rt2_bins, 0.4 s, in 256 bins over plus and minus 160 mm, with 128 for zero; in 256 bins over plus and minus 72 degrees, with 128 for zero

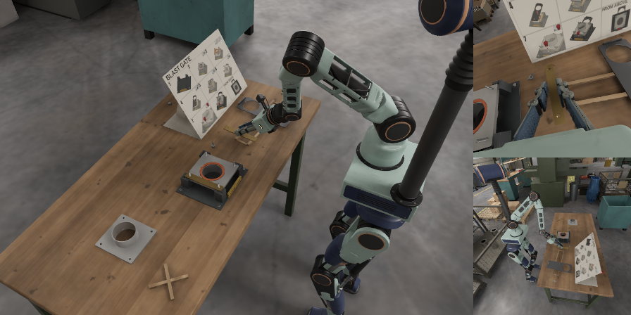R 552 -33 78, 73 -5 -69, -7 -100 -1, 22. Base. Camera 6 1011 1140, 33 -61 -72, -88 -47 -1

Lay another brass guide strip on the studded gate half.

0 130 199 152 129 128 132 254 128 128 128
